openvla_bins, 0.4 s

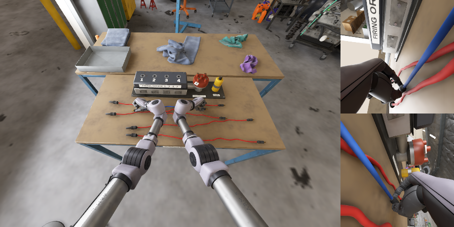R 231 -36 815, 69 49 53, 36 -87 33, 0, tips 12 36 124, 21 59 125, 5 44 68, -11 40 61, -27 37 55. L -237 -32 808, -69 50 53, 37 87 -34, 0, tips 10 -36 124, 21 -54 126, 5 -44 69, -11 -40 62, -27 -37 56. Base. Head 0 59. Camera 697, 0 -51 -86

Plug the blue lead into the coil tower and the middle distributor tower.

127 124 125 132 123 131 0 129 128 128 128 128 128 128 128 125 128 129 127 128 129 126 131 123 126 130 133 125 0 128 128 128 128 128 128 128 128 124 128 127 125 128 127 125 128 128 128 128 128
